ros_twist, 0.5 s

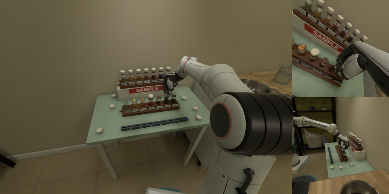R 703 99 132, 0 3 -100, 95 31 1, 23, tips 21 43 176, 33 87 178, 9 87 177, -14 60 79, -31 60 72. Base. Head 7 38. Camera 27 168 614, 78 10 -62, 13 -99 0

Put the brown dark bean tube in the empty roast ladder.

twist: {linear: {x: -0.001, y: 0.004, z: -0.022}, angular: {x: -0.07, y: -0.02, z: 0.00}}
gripper: {position: 0.008}
thumb: {thumb_x: 0.000, thumb_y: 0.000, thumb_z: 0.000}
index: {index_x: 0.000, index_y: 0.000, index_z: 0.000}
middle: {middle_x: 0.000, middle_y: 0.000, middle_z: 0.000}
ring: {ring_x: 0.000, ring_y: 0.000, ring_z: 0.000}
little: {little_x: 0.000, little_y: 0.000, little_z: 0.000}
cmd_vel: {linear: {x: 0.000, y: 0.000}, angular: {z: 0.000}}
head: {pan: 0.00, tilt: 0.00}
